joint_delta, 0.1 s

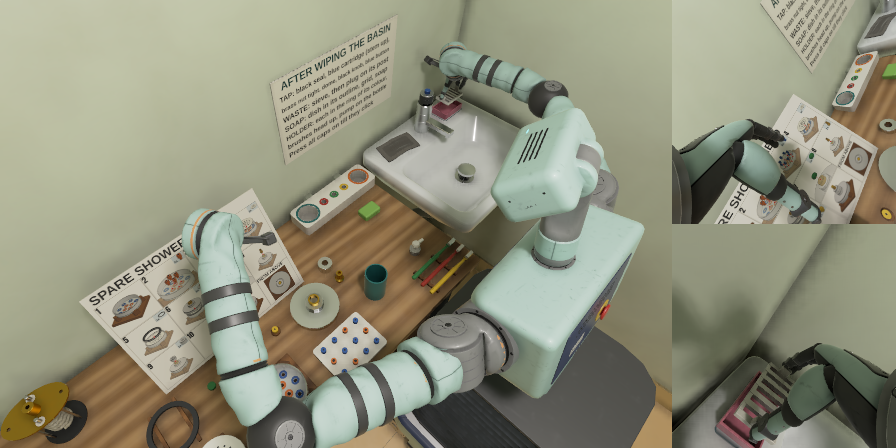R joints 91 70 -76 56 92 -102 135, 650 -538 151, 17 0 -99, -1 -100 0, 77, tips 12 -6 104, 17 84 106, 4 83 106. L joints 73 99 -32 99 130 -90 32, 520 381 314, 0 0 -100, -94 34 0, 81, tips 13 10 103, 18 -89 104, 3 -90 105. Torso joints 165. Base. Camera 50 517 968, 46 -39 -80, -69 -73 -4

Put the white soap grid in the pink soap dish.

R496498499500498503504485t500516502i500492502m500494500 B500500500
